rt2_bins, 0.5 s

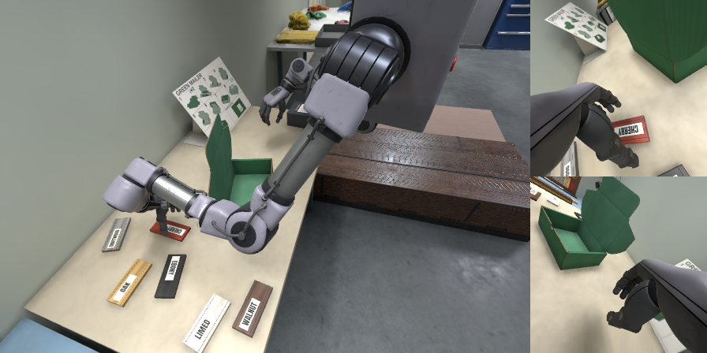R 450 -151 133, 9 15 -98, 49 85 17, 31, tips 14 24 124, 23 70 125, 5 70 125, -13 71 121, -33 70 110. L 487 417 81, -8 9 -99, -52 85 12, 85, tips 15 3 125, 25 -97 126, 5 -97 125, -15 -97 122, -38 -94 107. Base. Camera -71 652 714, 43 -59 -68, -84 -53 -7

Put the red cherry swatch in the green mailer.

0 128 128 128 128 128 128 173 128 128 128 128 128 128 128 128 128 128 128 128 128 128 128 153 129 115 111 113 65 29 128 128 128 128 128 128 128 128 128 128 128 128 128 128 128 128 128 128
